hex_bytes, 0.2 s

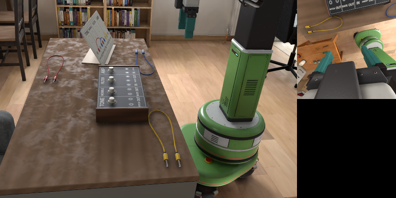R 151 321 1055, 0 100 0, -12 0 99, 94. Base. Camera 655, 3 50 86, 100 -6 0

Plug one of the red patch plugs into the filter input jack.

8017FF878800800800000800800800
